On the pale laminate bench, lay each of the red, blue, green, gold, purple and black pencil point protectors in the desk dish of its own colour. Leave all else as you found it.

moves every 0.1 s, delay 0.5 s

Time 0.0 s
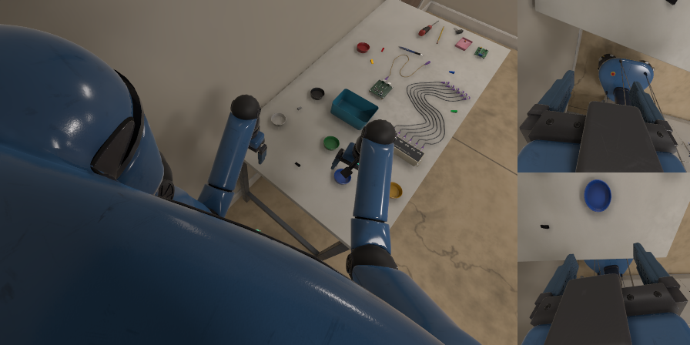C565 R574686340500600500584500445094e559640262 L490685358500600500584500446094e464651286 E533565

hold
E490499
E465498
E432496
E403494
E387493
E390493
E411494
E445496
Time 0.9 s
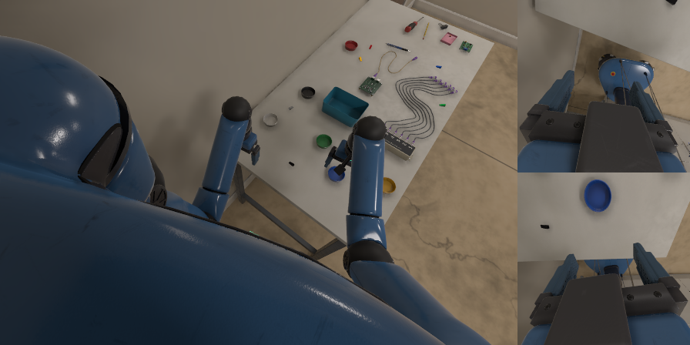C564 R560686348500600500590500456094e555640269 L474685356500600500590500457094e458651282 E526564

hold
hold
hold
hold
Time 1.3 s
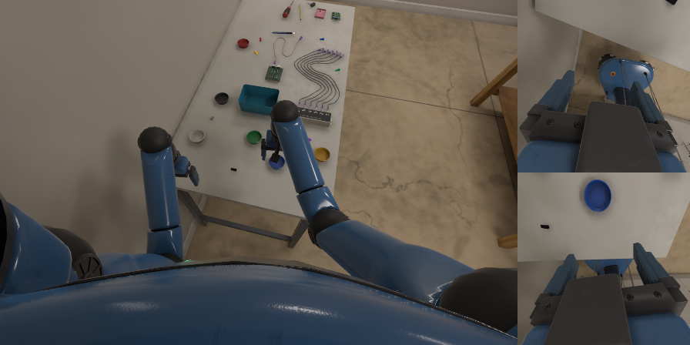C563 R503687363500600500600500501094e535640291 L424685331500600500600500502094e442651258 E499562

hold
hold
hold
B500497501
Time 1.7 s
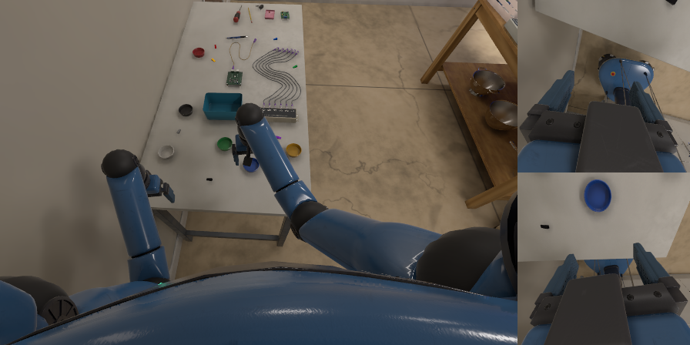C562 R492687363500600500599500511094e529640294 L415685324500600500599500511094e440651252 E494562

B500493504
B501488507
L502499500 B501483509
B502478511
B502473514
B502469516
B502465519
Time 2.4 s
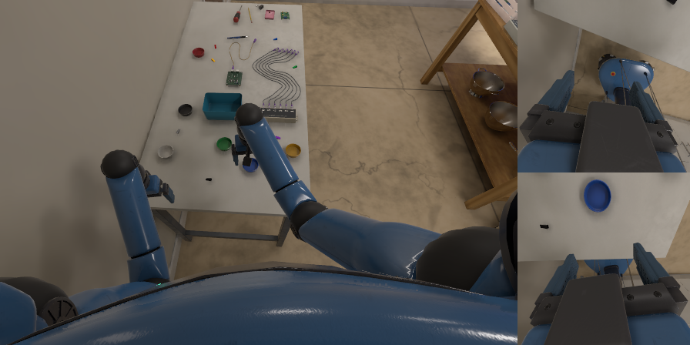C562 R492687363500600500599500511094e530640294 L415685324500600500599500511094e441651253 E494562

B503460521
B504456523
B504453525
B504449527
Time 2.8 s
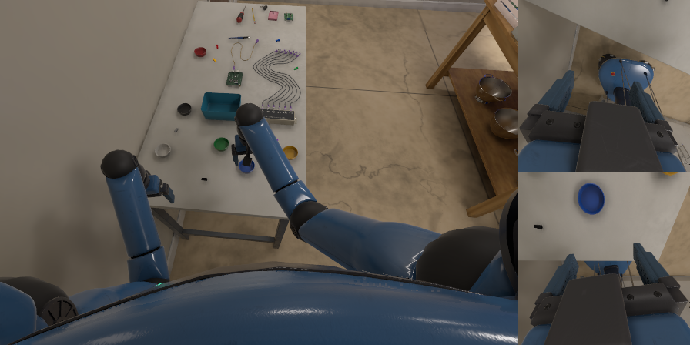C562 R492687363500600500599500511094e530640294 L415685324500600500599500511094e441651252 E494562

B505446529
B505443530
B505440531
B505438533
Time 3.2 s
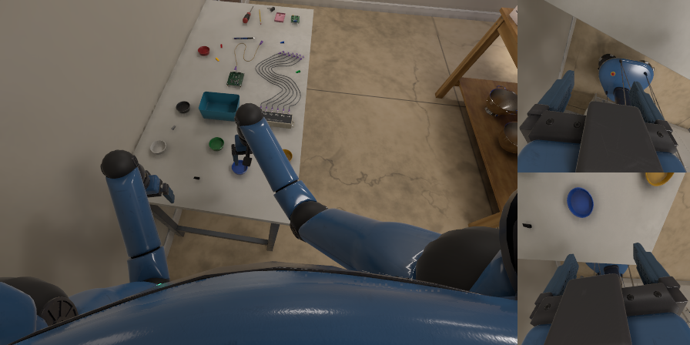C562 R492687363500600500599500511094e530640294 L415685324500600500599500511094e441651253 E494562

B506436534
B506434535
B506433535
B506433536
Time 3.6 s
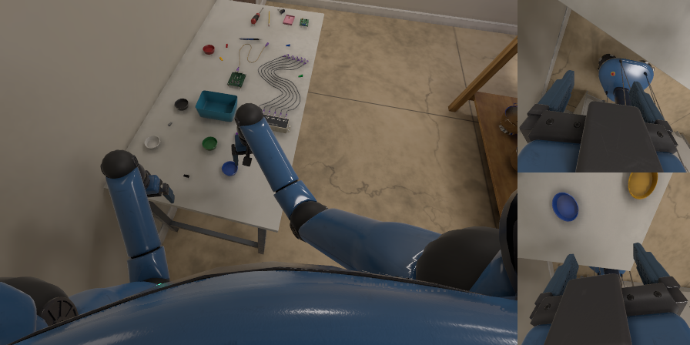C562 R492687363500600500599500511094e530640294 L415685324500600500599500511094e441651253 E494562

B506432536
B506431536
B506431536
B506432536
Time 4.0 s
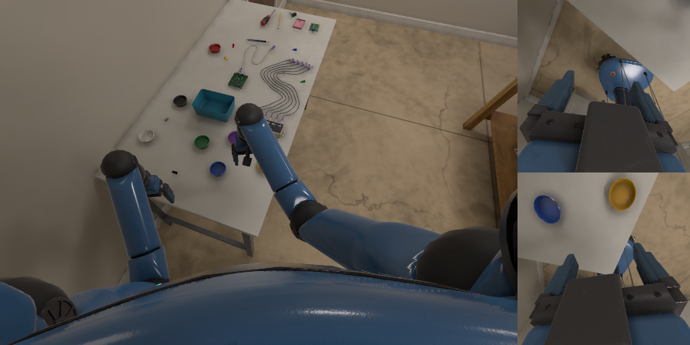C562 R492687363500600500599500511094e529640294 L415685324500600500599500511094e440651253 E494562

B506433536
B506435535
B506436534
B506438533
